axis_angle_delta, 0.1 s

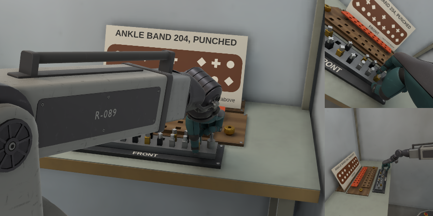R 691 37 33, 10 4 -99, 94 33 11, 6, tips 15 31 122, 16 71 122, 7 33 76, -8 29 69, -18 31 61. Base. Camera -280 -465 604, 78 48 -41, 53 -84 3

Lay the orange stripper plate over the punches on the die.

position: 0.0 0.0 0.6; gripper: 1.1; thumb: 0.0 -0.3 0.0; index: -0.1 0.1 0.0; middle: 0.0 0.2 0.7; ring: 0.0 0.2 0.6; little: 0.0 0.1 0.5
